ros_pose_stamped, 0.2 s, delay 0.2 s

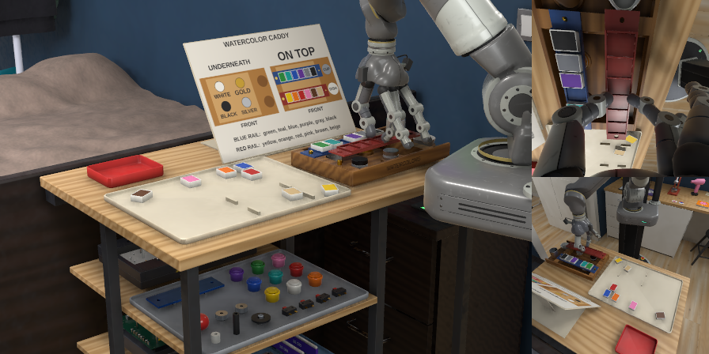R 451 -233 93, 0 0 -100, -97 25 0, 23, tips 0 -24 176, 30 110 167, 0 22 178, -30 111 168. Camera -444 1458 639, 55 -77 -33, -82 -58 -1
pose: {position: {x: 0.4510, y: -0.2332, z: 0.0926}, orientation: {x: -0.612, y: 0.791, z: 0.001, w: 0.002}}
gripper: {position: 0.0227}
thumb: {thumb_x: 0.0000, thumb_y: -0.0244, thumb_z: 0.1762}
index: {index_x: 0.0303, index_y: 0.1103, index_z: 0.1672}
middle: {middle_x: 0.0000, middle_y: 0.0217, middle_z: 0.1784}
ring: {ring_x: -0.0303, ring_y: 0.1112, ring_z: 0.1680}

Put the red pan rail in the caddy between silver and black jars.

pose: {position: {x: 0.4503, y: -0.2336, z: 0.0877}, orientation: {x: -0.609, y: 0.793, z: -0.001, w: -0.001}}
gripper: {position: 0.0075}
thumb: {thumb_x: 0.0000, thumb_y: -0.0209, thumb_z: 0.1751}
index: {index_x: 0.0303, index_y: 0.1112, index_z: 0.1667}
middle: {middle_x: 0.0000, middle_y: 0.0154, middle_z: 0.1761}
ring: {ring_x: -0.0303, ring_y: 0.1173, ring_z: 0.1630}
